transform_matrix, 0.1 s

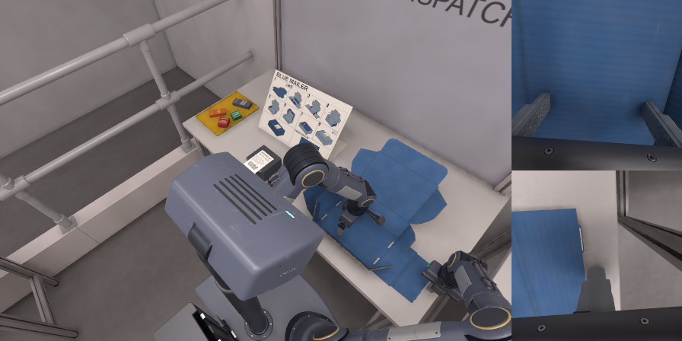R 471 -293 820, 0 0 -100, 1 -100 0, 0. L 467 33 815, 0 0 -100, -100 -1 0, 110. Base. Camera -48 -148 1831, 33 50 -80, 76 -65 -9
right matrix: 1.000 0.007 0.001 0.471 0.007 -1.000 0.001 -0.293 0.001 -0.001 -1.000 0.820; gripper: 0.000
left matrix: 0.007 -1.000 0.000 0.467 -1.000 -0.007 -0.001 0.033 0.001 0.000 -1.000 0.815; gripper: 0.110
base: 0.000 0.000 0.000

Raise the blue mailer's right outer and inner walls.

right matrix: 1.000 0.004 0.000 0.472 0.004 -1.000 0.002 -0.288 0.000 -0.002 -1.000 0.811
left matrix: 0.010 -1.000 0.000 0.466 -1.000 -0.010 -0.003 0.034 0.003 0.000 -1.000 0.807
